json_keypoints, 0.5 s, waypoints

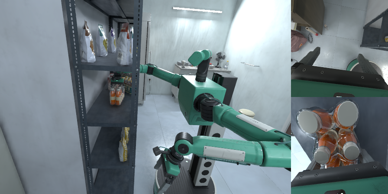R 680 -310 1034, 1 0 -100, 100 -10 1, 90. L 397 530 949, 39 0 -92, -1 -100 -1, 110. Base. Camera 515 981 1518, -7 -92 -38, -100 5 6
{"right": {"points": [679.1, -309.5, 1154.1, 625.0, -304.5, 1033.8, 734.6, -315.4, 1034.4]}, "left": {"points": [350.6, 530.0, 1059.6, 397.0, 465.3, 948.7, 397.9, 595.3, 949.5]}, "base": [0.0, 0.0, 0.000]}

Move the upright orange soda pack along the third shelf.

{"right": {"points": [676.6, -329.7, 1138.3, 612.0, -329.7, 1018.1, 742.0, -330.3, 1018.6]}, "left": {"points": [349.2, 530.9, 1059.8, 395.7, 466.1, 949.1, 396.6, 596.1, 949.8]}, "base": [0.0, 0.1, 0.000]}
